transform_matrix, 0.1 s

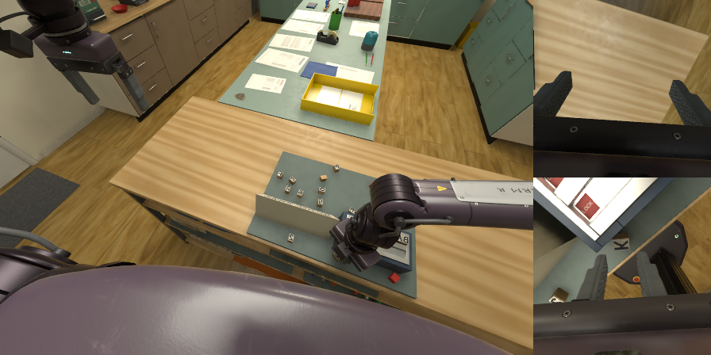R 295 -165 78, 0 0 -100, -76 -65 0, 33. L 432 397 397, 0 0 -100, 0 100 0, 110. Base. Camera 124 13 661, 55 10 -83, 19 -98 0
right matrix: 0.651 -0.759 -0.003 0.295 -0.759 -0.651 0.004 -0.165 -0.005 0.000 -1.000 0.078; gripper: 0.033
left matrix: -1.000 0.001 -0.002 0.432 0.001 1.000 -0.002 0.397 0.002 -0.002 -1.000 0.397; gripper: 0.110
base: 0.000 0.000 0.000

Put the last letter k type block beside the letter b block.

right matrix: 0.652 -0.758 -0.002 0.295 -0.758 -0.652 0.004 -0.164 -0.004 -0.001 -1.000 0.057
left matrix: -1.000 0.001 -0.001 0.433 0.001 1.000 -0.001 0.398 0.001 -0.001 -1.000 0.397
